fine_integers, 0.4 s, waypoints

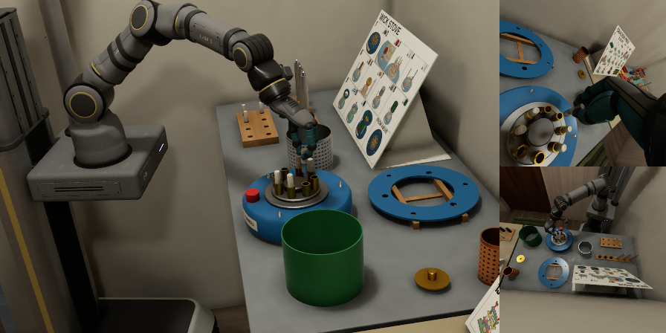R 593 -260 171, 0 0 -100, 77 -64 -1, 3, tips 12 31 104, 20 47 106, 5 47 105. Base. Camera 693 -1377 734, -16 87 -46, 99 13 -10
59347,-25955,17053,-28434,-13232,13,338,1235,3106,10392,2007,4672,10561,452,4735,10534,0,0,0

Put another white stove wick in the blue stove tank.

59571,-26127,14653,-28408,-13331,-44,0,1279,4104,10028,1889,4234,10380,504,4141,10258,-4,16,0
